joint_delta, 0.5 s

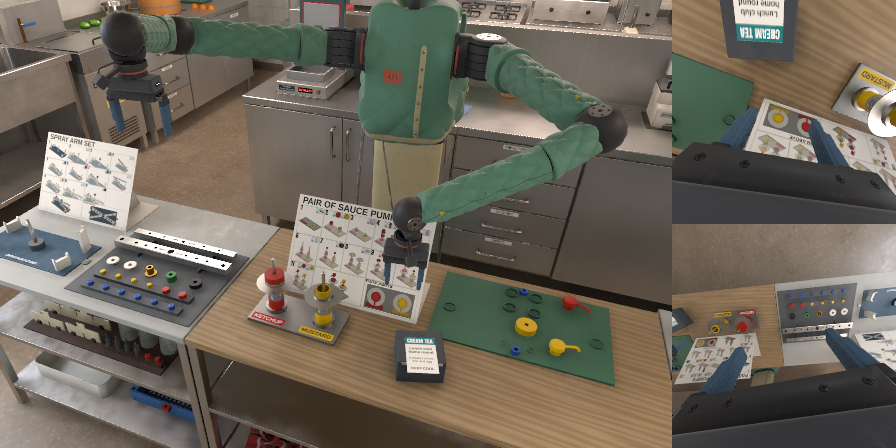R joints 107 56 -92 79 97 -103 23, 863 -517 585, 0 0 -100, 0 -100 0, 110. L joints 88 34 -109 100 85 -69 67, 768 95 177, 0 -1 -100, 1 -100 1, 72. Torso joints 780. Base. Camera 1820 171 1044, -81 -20 -55, -24 97 0

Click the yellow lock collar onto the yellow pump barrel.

R499500500499500501499500 L484605477527473529431500
